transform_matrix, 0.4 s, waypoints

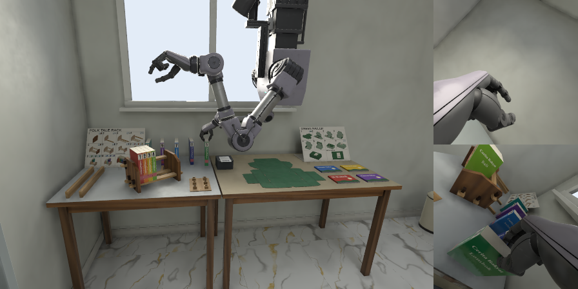R 367 -435 992, 4 -28 -96, 100 3 3, 21, tips 15 29 124, 22 65 125, 5 64 125, -11 40 61, -27 38 55. L 577 315 1442, 78 11 -62, -63 11 -77, 12, tips 15 -27 124, 22 -65 126, 5 -43 74, -11 -40 66, -27 -38 59. Base. Camera 404 1221 1438, -7 -96 -28, -100 6 2
right matrix: -0.024 0.999 0.036 0.367 0.959 0.033 -0.280 -0.435 -0.281 0.028 -0.959 0.992; gripper: 0.021; thumb: 0.015 0.029 0.124; index: 0.022 0.065 0.125; middle: 0.005 0.064 0.125; ring: -0.011 0.040 0.061; little: -0.027 0.038 0.055
left matrix: 0.018 -0.628 0.778 0.577 -0.987 0.111 0.112 0.315 -0.157 -0.771 -0.618 1.442; gripper: 0.012; thumb: 0.015 -0.027 0.124; index: 0.022 -0.065 0.126; middle: 0.005 -0.043 0.074; ring: -0.011 -0.040 0.066; little: -0.027 -0.038 0.059
base: 0.000 0.000 0.000

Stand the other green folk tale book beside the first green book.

right matrix: -0.132 0.988 0.079 0.439 0.951 0.148 -0.271 -0.373 -0.279 0.039 -0.959 1.068; gripper: 0.007; thumb: 0.019 0.060 0.111; index: 0.021 0.049 0.119; middle: 0.005 0.047 0.118; ring: -0.011 0.041 0.057; little: -0.027 0.039 0.053
left matrix: 0.018 -0.627 0.779 0.578 -0.987 0.111 0.112 0.315 -0.157 -0.771 -0.617 1.442; gripper: 0.013; middle: 0.005 -0.043 0.073; ring: -0.011 -0.040 0.065; little: -0.027 -0.037 0.059
